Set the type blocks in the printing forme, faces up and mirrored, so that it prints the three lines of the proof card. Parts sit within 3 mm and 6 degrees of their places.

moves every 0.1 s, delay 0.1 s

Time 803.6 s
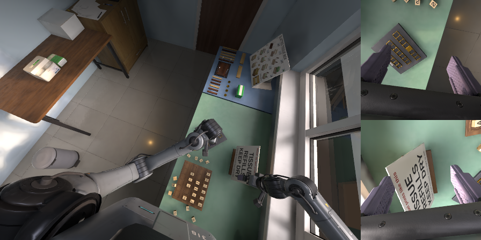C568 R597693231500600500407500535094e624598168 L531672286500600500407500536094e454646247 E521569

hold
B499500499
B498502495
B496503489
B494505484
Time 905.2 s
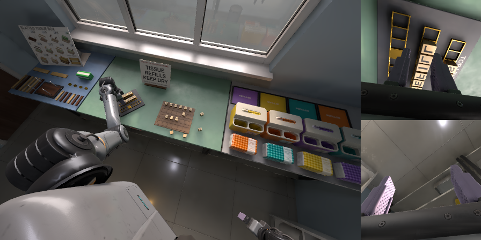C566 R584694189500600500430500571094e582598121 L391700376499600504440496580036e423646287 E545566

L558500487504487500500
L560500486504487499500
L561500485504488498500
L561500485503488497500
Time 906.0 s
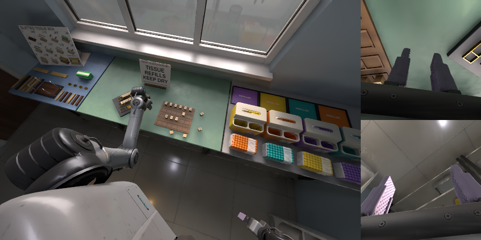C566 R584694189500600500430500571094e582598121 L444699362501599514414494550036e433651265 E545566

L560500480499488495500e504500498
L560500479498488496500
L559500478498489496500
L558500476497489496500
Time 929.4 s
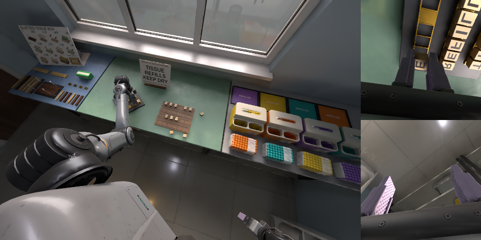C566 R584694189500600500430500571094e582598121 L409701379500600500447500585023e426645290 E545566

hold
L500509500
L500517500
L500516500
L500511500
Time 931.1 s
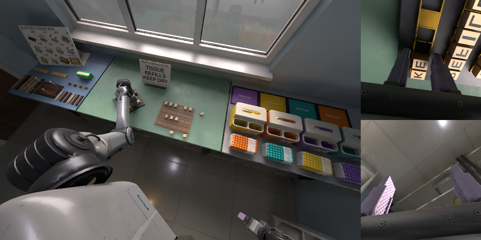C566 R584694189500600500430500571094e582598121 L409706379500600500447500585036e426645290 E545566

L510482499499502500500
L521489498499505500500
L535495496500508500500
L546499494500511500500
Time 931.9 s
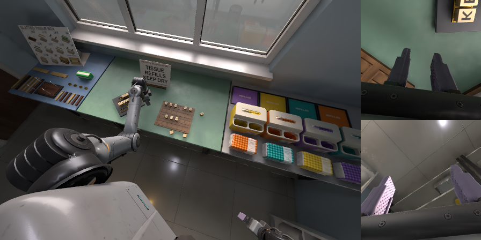C566 R584694189500600500430500571094e582598121 L442700375500600500473500596036e435647284 E545566

L558500493500515499500
L557500493500515499500
L558500493500514500500
L558500493500514500500
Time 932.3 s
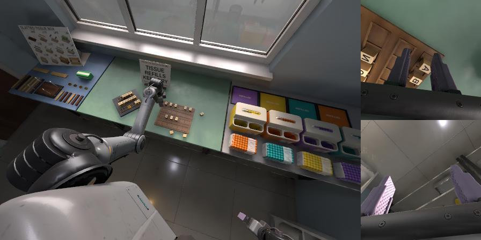C566 R584694189500600500430500571094e582598121 L468700371500600500495500600036e442647285 E545566

L558500493500514499500
L557500494500514499500
L554500494500513500500
L549500495500512500500
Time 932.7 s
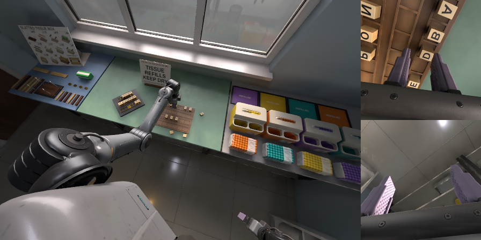C566 R584694189500600500430500571094e582598121 L496700368499600500519500598036e450643289 E545566

L538501496500510499500
L528502496500507499500
L516504497499504500500
L508505499500502500500
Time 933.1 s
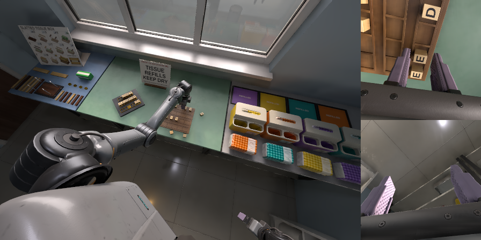C566 R584694189500600500430500571094e582598121 L507701366500600500528500596036e456640292 E545566

hold
L500502500
hold
hold
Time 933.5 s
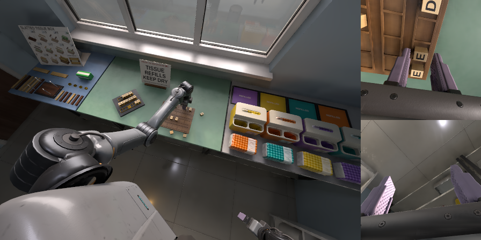C566 R584694189500600500430500571094e582598121 L507702367500600500528500596036e456640293 E545566

L500508500
L500516500
L500515500
L500510500
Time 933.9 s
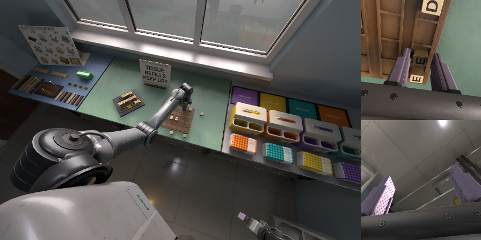C566 R584694189500600500430500571094e582598121 L507707367500600500528500596036e456640294 E545566

hold
hold
L500500500500500500464
hold
hold
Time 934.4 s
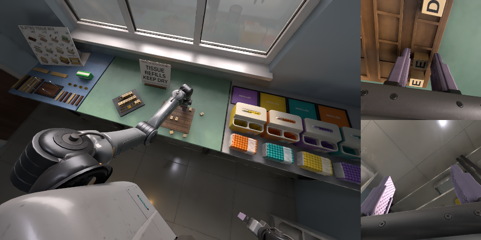C566 R584694189500600500430500571094e582598121 L507708366500600500528500596036e456640294 E545566

hold
hold
hold
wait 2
L500489500
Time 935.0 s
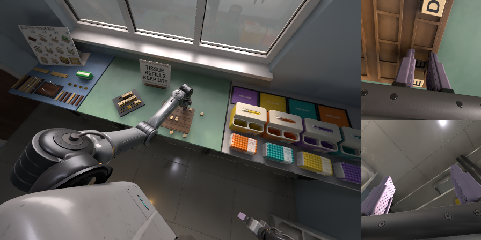C566 R584694189500600500430500571094e582598121 L507708366500600500528500596023e456640294 E545566

L498478501500499500500
L489477501500497500500
L478483501499495500500
L464492502499492500500
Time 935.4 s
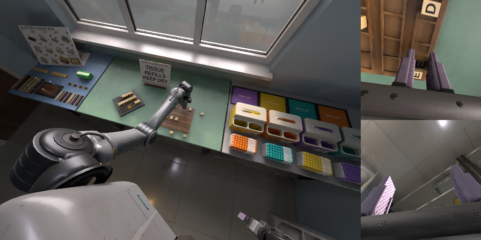C566 R584694189500600500430500571094e582598121 L504700367500600500525499597023e454642291 E545566

L453497504500489500500
L445500505500487500500
L441501505500486501500
L439500505500486501500
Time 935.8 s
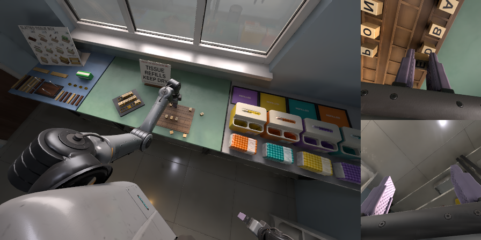C566 R584694189500600500430500571094e582598121 L482699369501600500508500600023e445646285 E545566

L439500505500486500500
L440500505500486500500
L440500505500486501500
L440500506500486501500
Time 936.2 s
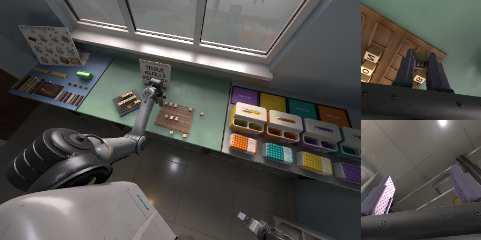C566 R584694189500600500430500571094e582598121 L455699371501600500486500599023e438648282 E545566

L439500506500486500500
L439500505500485500500
L441500505500485501500
L444500505500487501500
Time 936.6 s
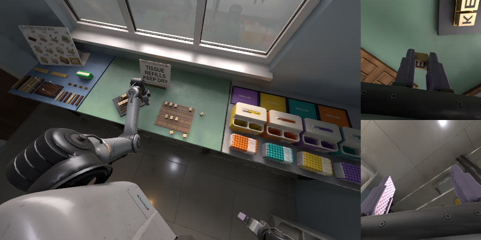C566 R584694189500600500430500571094e582598121 L428699374501600500464500593023e432647284 E545566

L449500504500488500500
L459501503500491500500
L470502502500493501500
L483504501500496501500
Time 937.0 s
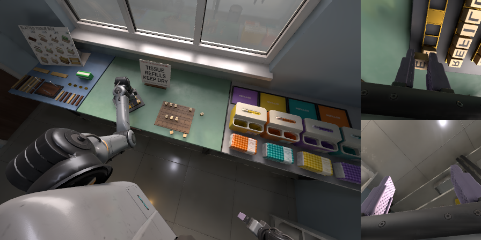C566 R584694189500600500430500571094e582598121 L408699376501600500449500586023e427646287 E545566

L493505501500498500500
L498504500
hold
L500500500
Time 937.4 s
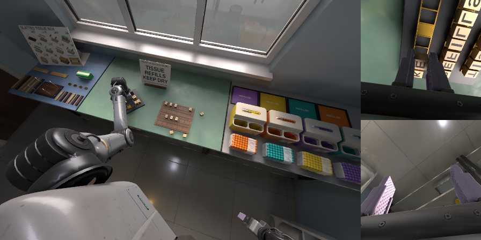C566 R584694189500600500430500571094e582598121 L404701376500600500447500585023e426645288 E545566

hold
L500501500
L500509500
L500516500
L500516500
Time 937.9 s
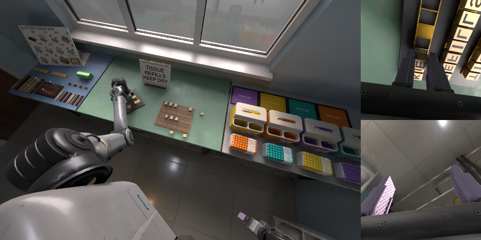C566 R584694189500600500430500571094e582598121 L404704376500600500447500585023e425645288 E545566

L500512500
hold
hold
L500501500500500501513
